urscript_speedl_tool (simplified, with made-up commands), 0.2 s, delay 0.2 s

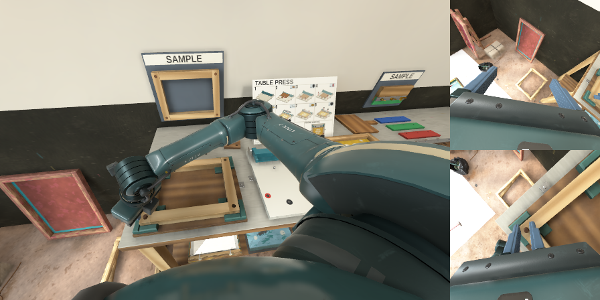R -242 433 227, -34 93 14, 36 -1 93, 19. L -514 184 -97, -54 66 53, 75 9 66, 110. Base. Head -37 41. Camera 504, 0 66 75, 100 0 0

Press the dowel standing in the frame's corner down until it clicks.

right: speedl(in_tool([0.000, 0.000, 0.000, 0.00, 0.00, 0.00]), a=5)
right: rq_move(254)
left: speedl(in_tool([0.000, 0.000, 0.000, 0.00, 0.00, 0.00]), a=5)
left: rq_move(0)
set_base([0.000, 0.000, 0.00])
set_head([0.00, 0.00])
